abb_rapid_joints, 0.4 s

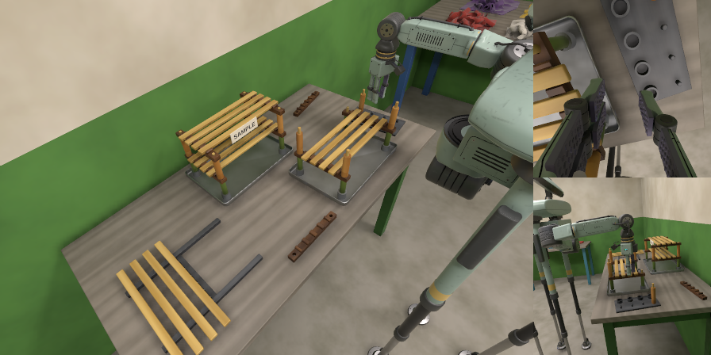R joints 84 106 -84 97 107 -94 23, 651 -284 924, -1 1 -100, -15 -99 -1, 35. Torso joints 615. Base. Camera 99 607 1552, 58 -36 -73, -61 -78 -10
MoveAbsJ [84.0,106.0,-84.1,96.6,107.2,-94.2,22.8], vmax, fine, tool0;
g_MoveTo 34.8;
Set_torso [614.9];
Set_base [0.0,0.0,0.0];

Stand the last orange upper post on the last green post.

MoveAbsJ [82.9,104.8,-86.0,95.4,105.3,-92.4,23.9], vmax, fine, tool0;
Set_base [-0.1,-0.2,0.0];
